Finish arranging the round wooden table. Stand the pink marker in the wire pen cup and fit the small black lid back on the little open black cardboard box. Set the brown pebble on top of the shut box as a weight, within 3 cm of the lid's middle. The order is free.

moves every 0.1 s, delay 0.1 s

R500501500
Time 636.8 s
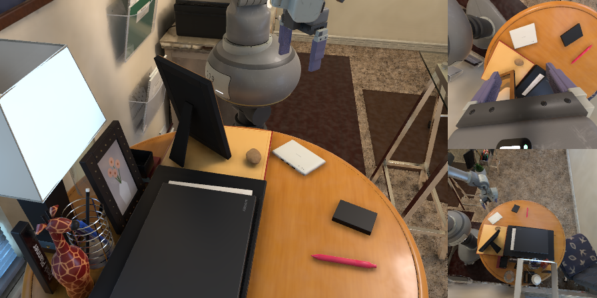C539 R544597454500600500555500416094e526493522

R500504501
R500511501e500509500
R500520501e500518501
R500526500e500526501
R500526500e499527502
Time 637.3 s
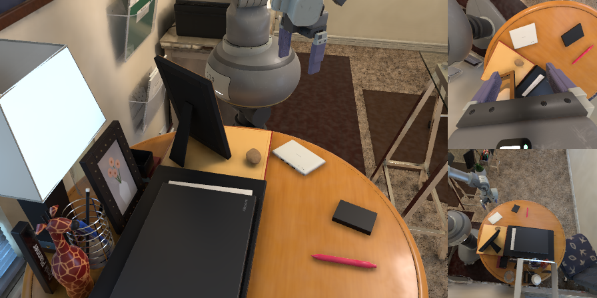C539 R544602454500600500555500416094e527497522

R500520500e499521502
hold
hold
hold
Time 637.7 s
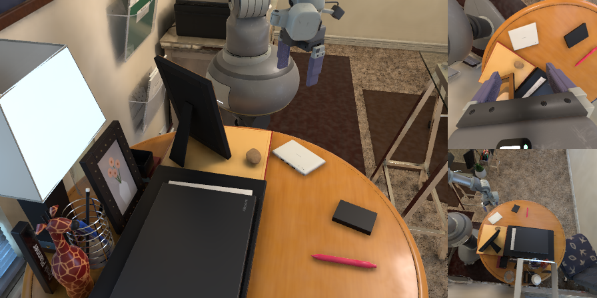C539 R544607454500600500555500416094e526503522

hold
R502506495495497500494
R503511489490494500500
R505516483484491499500
R506518479481488499500
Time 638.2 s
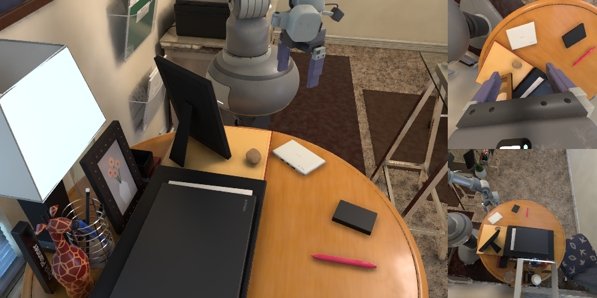C539 R544609452500600494558495419094e527503522

R507520478479486499500
R508520477479485500500
R509519477479484500500
R509519477480483500500
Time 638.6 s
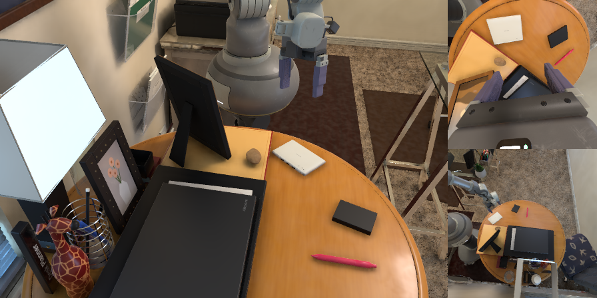C539 R546616444503596472570478432088e528503520

R508518478480482500500
R508518479481482500500
R508518480482481500500
R509518480483480500500
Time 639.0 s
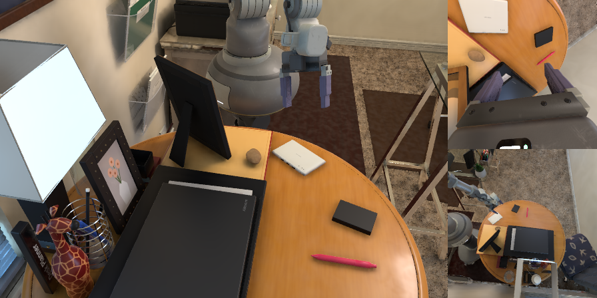C539 R549621437510588453581466453088e529505515

R509518480484479501500
R509517481485479501500
R509517482486479502500
R509517482486479502500
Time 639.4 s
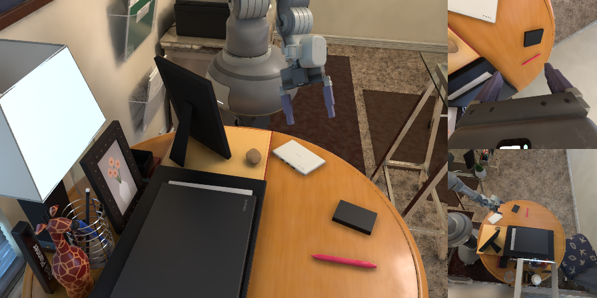C539 R552627430522579442590461480088e530510506

R508518482486478503500
R509518483487478503500
R508518484488477503500
R509518484489477503500
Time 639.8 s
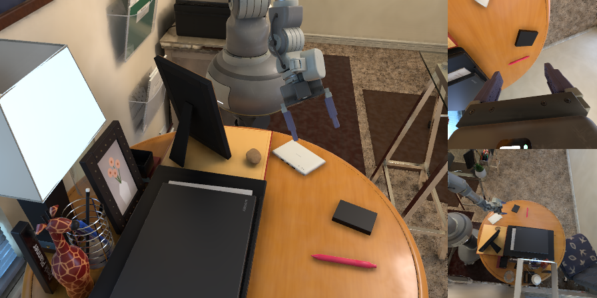C539 R555632424534571438593463509088e529516495

R508518484489477504500
R508518485489477505500
R508518486490478505500
R508519486490477505500
